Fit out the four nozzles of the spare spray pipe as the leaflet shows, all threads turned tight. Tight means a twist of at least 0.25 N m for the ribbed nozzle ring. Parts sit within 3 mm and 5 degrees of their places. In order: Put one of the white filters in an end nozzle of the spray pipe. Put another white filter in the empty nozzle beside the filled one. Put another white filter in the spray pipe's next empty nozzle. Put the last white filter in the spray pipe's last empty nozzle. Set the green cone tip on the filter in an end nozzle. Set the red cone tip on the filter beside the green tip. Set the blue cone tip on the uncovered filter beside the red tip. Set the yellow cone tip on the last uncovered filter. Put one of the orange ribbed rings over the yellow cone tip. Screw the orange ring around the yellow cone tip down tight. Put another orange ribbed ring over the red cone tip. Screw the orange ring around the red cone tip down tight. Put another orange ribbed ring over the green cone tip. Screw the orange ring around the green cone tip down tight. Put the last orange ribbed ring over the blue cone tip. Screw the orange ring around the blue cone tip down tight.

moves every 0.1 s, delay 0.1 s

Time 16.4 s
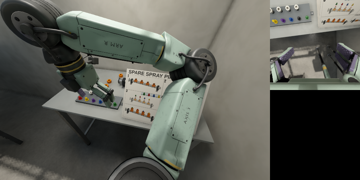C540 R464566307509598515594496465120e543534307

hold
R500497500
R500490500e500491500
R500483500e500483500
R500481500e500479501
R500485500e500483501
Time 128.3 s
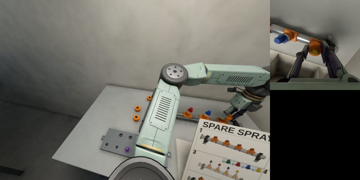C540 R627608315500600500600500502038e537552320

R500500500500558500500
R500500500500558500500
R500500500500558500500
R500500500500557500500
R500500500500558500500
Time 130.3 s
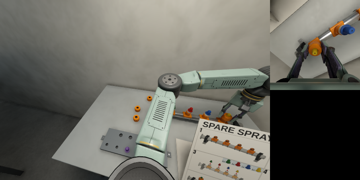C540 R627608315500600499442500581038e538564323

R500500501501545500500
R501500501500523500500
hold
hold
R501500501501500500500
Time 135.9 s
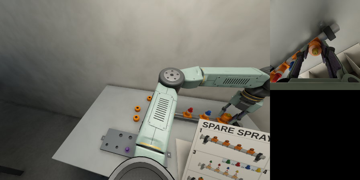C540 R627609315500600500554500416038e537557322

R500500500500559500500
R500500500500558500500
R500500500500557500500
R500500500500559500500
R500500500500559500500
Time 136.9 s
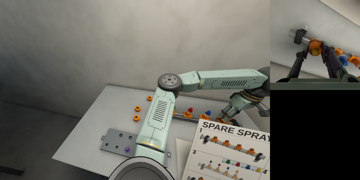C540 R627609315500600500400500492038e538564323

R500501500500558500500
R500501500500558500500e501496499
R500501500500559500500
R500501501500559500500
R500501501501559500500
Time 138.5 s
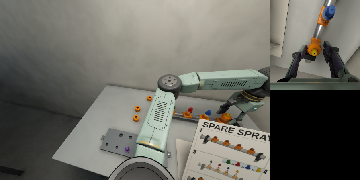C540 R627609315500600500489500599056e539566323

R500500499500488500500
R500500499499466500500
R500500500500449500500
R500500501500443500500
R500500500500443500500
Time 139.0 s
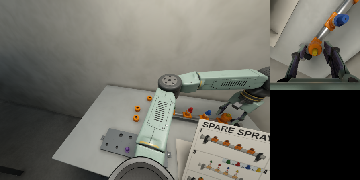C540 R627609315500600500450500587056e539565323

R500501500500442500500
R500500500500442500500
R500500500500443500500
R500500500500442499500
R501500500500442499500
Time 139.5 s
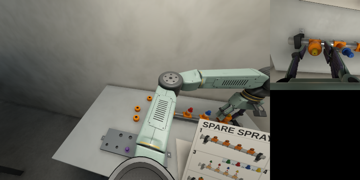C540 R627609315499600500400499504056e538561323

R500500500500443500500
R500500500500443500500
R500500500500442500500
R500500500500443500500
R500500500500443500500
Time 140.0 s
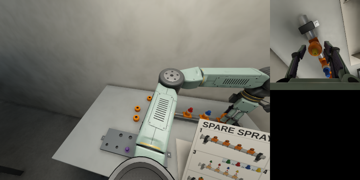C540 R627609315500600500445500416056e537557322

R500500500500443500500
R500499500500442500500
R500500500500442499500
R500500500500443500500
R500500500500442500500e500500500
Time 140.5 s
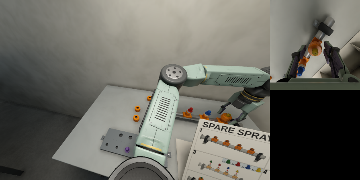C540 R627609315500600500543500410056e537552320

R500499500500442500500
R500500500500443500500
R500500500500442500500e500497499
R500500499500442500500e500505502
R500501500500455500500
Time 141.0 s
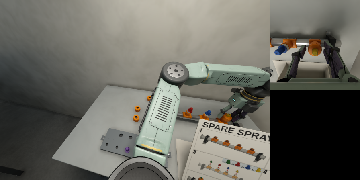C540 R627609315500600500599500490056e537551320

R500500500500476500500
hold
hold
R500500500500500500472
hold
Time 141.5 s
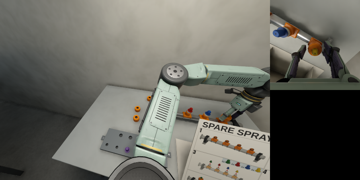C540 R627610315500600500595500531056e537551320

hold
hold
hold
hold
hold
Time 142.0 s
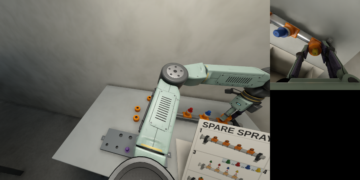C540 R627610315500600500595500531039e537551320

hold
R500500501500513500500
R500500501500534500500
R500500501500551500500
R500500500500557500500
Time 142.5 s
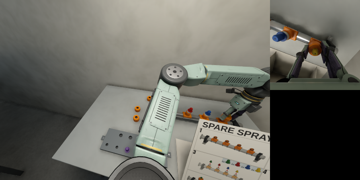C540 R627610315500600500600500510038e537552320

R501500500500558500500
R501500500500557500500
R501500500500558500500
R500500500500557500500
R500500500500557500500
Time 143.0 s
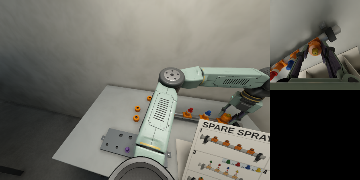C540 R627610315500600500561500421038e537557322

R501500500500559500500
R501500500500558500500
R501500500500559500500
R500500500500559500500
R500500500500557500500
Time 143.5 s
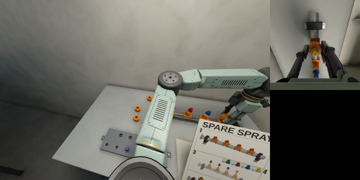C540 R627610315500600500464500407038e538561323

R500500500500558500500
R500500500500559500500
R500500500500558500500
R500500500500557500500
R500500500500557500500e502510501
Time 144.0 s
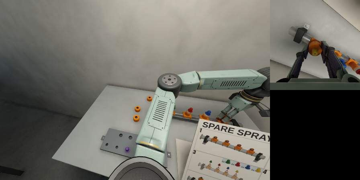C540 R627610315500600499402500482038e538564323

R500500500500558500500
R500500500500559500500e500501500
R500501500500558500500e498492499
R500501501501555500500
R500500500501546500500
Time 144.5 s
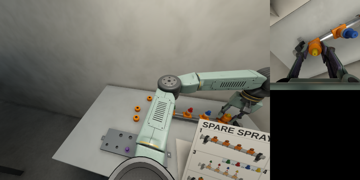C540 R627610315500600499433501574039e539566324

R500500500500538500500
R500500500500531500500
R500500501500521501500
R500500501500510500500
hold
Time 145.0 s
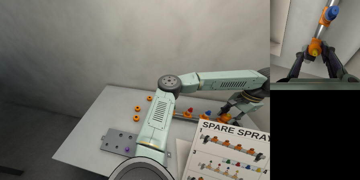C540 R627610315500600500487500599039e539566323

hold
R500500500500501500517
hold
hold
hold
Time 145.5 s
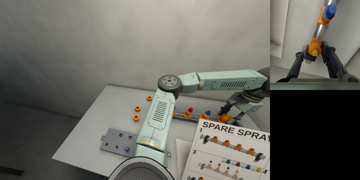C540 R627610315500600500490500599047e539566323

hold
hold
R500499500
R500489500
R499477500
R496467502500496500500
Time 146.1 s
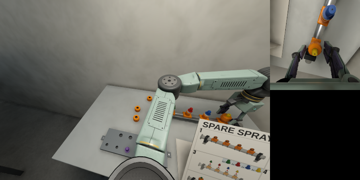C540 R627609315500600500490500600055e539565323

R490465506500491500500
R480469513500486500500
R470477518500482500500
R464486521500481500500
R462491522500480500500
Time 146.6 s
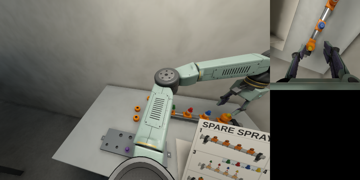C540 R619593320500600500473500596055e533557324

R461496523500480501500
R461499523500480501500
R461501523500480501500e461495504
R462503522500480500500e459487500
R461505522500480500500e459488498
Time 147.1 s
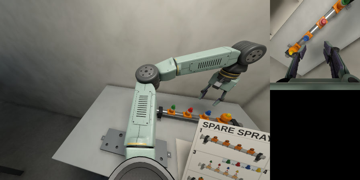C540 R598591333500600500438500578055e509554327

R462506522499481500500e462495498
R462508523499481500500e465501499
R462508523500480501500e466503498
R463509521500480501500e468504497
R463511521500480500500
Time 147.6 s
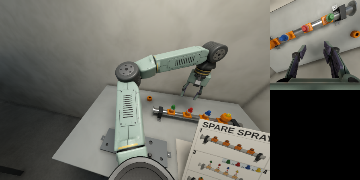C540 R580594343500600500416500555055e493553327

R462512522500480500500
R463513522500481500500
R464514522500481501500
R464516522500480501500
R465516520500480500500
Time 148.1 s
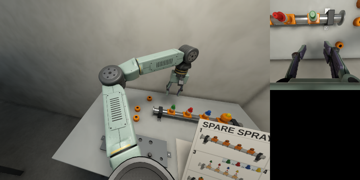C540 R561601354500600500402500522055e477556324

R464518520500480500500
R464520521500480500500
R466521521500480500500
R468522519500481500500
R468523518501481500500
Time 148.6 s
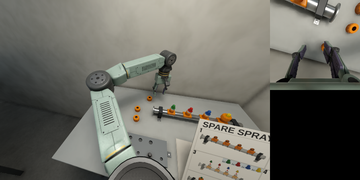C540 R543610365500600499401500487055e465560321

R472522515500483501500
R480518511500487500500
R490511507500493500500
hold
R500500500
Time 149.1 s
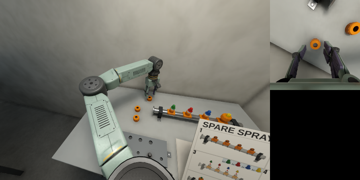C540 R531620372500600499408500462055e458565318

hold
hold
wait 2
R500509500
R500517500
R499520500
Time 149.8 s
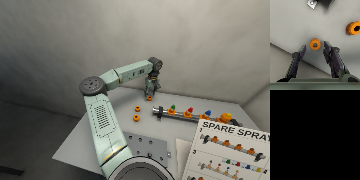C540 R531622372500600499407500462055e458565318

R499515500
R500510500
R500507500
hold
R500501500
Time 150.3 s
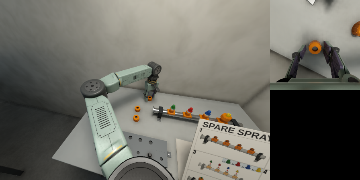C540 R530628372500600499408500462055e458569319

hold
R500500500500499500475
R500500500
hold
hold
hold
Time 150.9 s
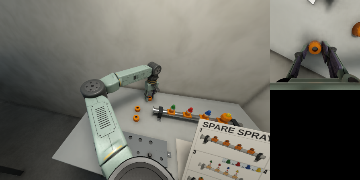C540 R530628372500600499408500461040e458569319

hold
hold
hold
R500500500500500500490
hold
hold
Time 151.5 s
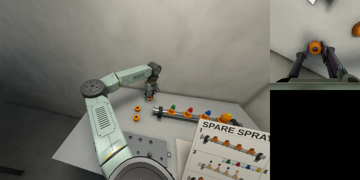C540 R530628372500600499408500461038e458569319

hold
hold
R500489500500499500500
R501477499500497500500
R504466496500491500500
R509462491500486500500
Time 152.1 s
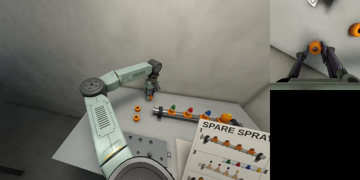C540 R531622372501600499409500458038e458567318

R514461486500482500500
R519460481500480501500
R524465476500480501500
R528470472500480500500
R530476470500480499500
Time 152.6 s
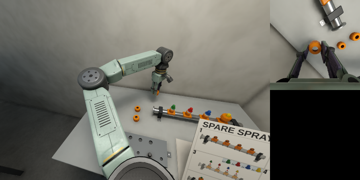C540 R540603363500600500427500431038e462554317

R532480467499480499500
R533485466499480500500e518487503
R534488466500480500500e520494507
R534491466500480500500e521496507
R535493465500479499500e523502510
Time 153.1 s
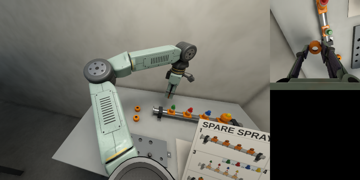C540 R556595346500600500456500410038e470547318

R535496465499479500500e525498508
R534497466499480500500e526500509
R530499470500483500500e525503509
R523499476500487499500e519504507
R513500487500492499500
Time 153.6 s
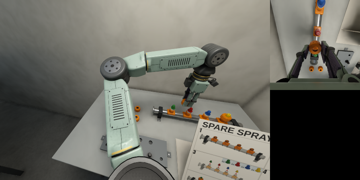C540 R573593329500600500488500401038e483546322

hold
hold
hold
hold
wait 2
R512508499
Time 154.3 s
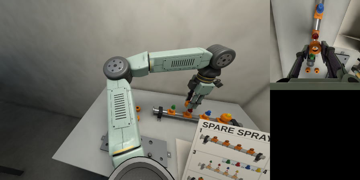C540 R575593326501600500493500400038e486546323

R522515498
R519520498
R507519499
R500517500
R500515500
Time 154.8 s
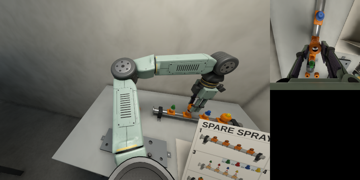C540 R581600326500600500493500400038e491549325

R500514500
R499512500500504500500
R500507500500523500500
R500503500500544500500
R501502500499556500500
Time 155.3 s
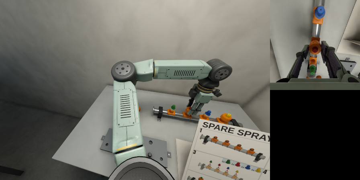C540 R581606326500600500481500402038e491552326

R500502499500559500500
R500502499500559500500
R500502499500558501500
R500502499500559501500e502504501
R500503499500559501500e501500500
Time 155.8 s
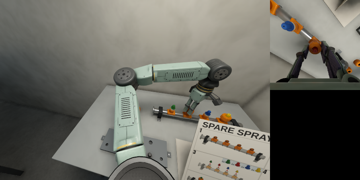C540 R581606326501600500407500463038e492561329

R500503499500558501500
R500503500500559501500e501499500
R500503500500559501500
R500503500500560501500e502504501
R500503500500559501500
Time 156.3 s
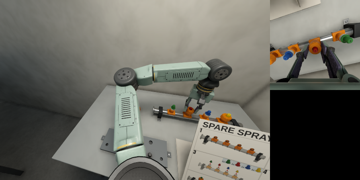C540 R581606326501600500420501560038e492561329

R500503500500555501500
R500502500500536501500
hold
hold
hold
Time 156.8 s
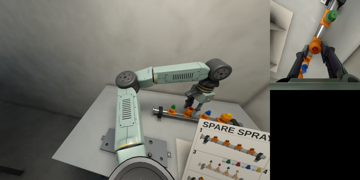C540 R581606326500600499480501598038e493565330

R500502500501501501510
hold
hold
R500500500
R500500500500488500500
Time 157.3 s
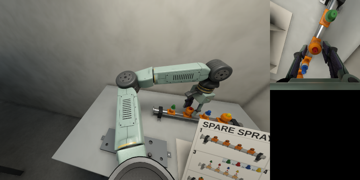C540 R581606326499600500481500598048e493565330

R500500500500467500500
R500500500500451499500
R500500500500445499500
R500500500500445500500
R500500500500444500500
